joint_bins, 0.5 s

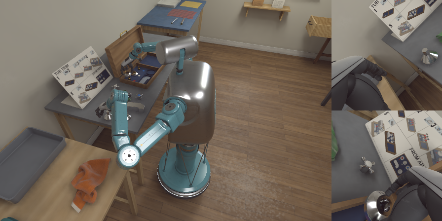R joints 88 71 -78 97 87 -53 -3, 564 -364 905, 1 0 -100, 89 45 1, 36, tips 15 11 125, 15 80 125, 6 44 63. L joints 82 64 -45 136 74 -93 51, 442 239 1023, 0 0 -100, -98 21 0, 96, tips 15 12 123, 21 -106 124, 4 -106 125. Torso joints 226. Base. Camera -1 936 1824, 13 -71 -69, -98 -20 1

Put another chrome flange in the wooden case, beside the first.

124 134 129 124 135 131 116 56 128 128 128 128 128 128 128 128 128 128 128 128 128 128 128 128 255 128 128 128 128 128 128 128 128 128 128 128 128 128
